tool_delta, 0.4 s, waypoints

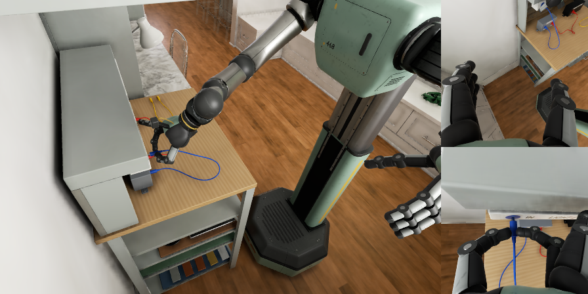R -168 551 509, -67 74 -7, -40 -28 87, 6, tips 0 -14 130, 23 103 129, 0 10 132, -23 103 128. L 321 369 266, -74 68 5, 18 13 97, 126, tips 0 76 145, 23 -74 147, 0 -74 147, -23 -74 147. Base. Camera 783, 3 71 70, 100 -5 0

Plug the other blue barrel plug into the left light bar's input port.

R505500504500501501494t500520485i500501499m500470475r500500500 L500500500500500500500 B500500500
